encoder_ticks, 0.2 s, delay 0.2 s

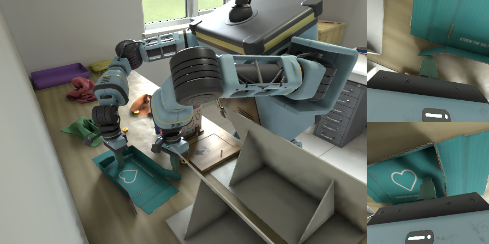R joints 105 24 -110 82 -84 60 -139, 519 -104 815, -5 16 -99, 25 -95 -17, 0. L joints 126 2 -132 111 -88 55 -60, 354 46 834, 1 15 -99, 31 -94 -14, 0. Torso joints 451. Base. Camera 594 631 1434, -36 -76 -54, -89 45 -4
3242,2324,791,2980,1089,2735,461,0,3479,2065,544,3310,1052,2668,1366,0,451,0,0,2048

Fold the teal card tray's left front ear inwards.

3236,2322,789,2975,1091,2733,457,0,3413,2089,569,3212,963,2777,1338,0,453,0,0,2048
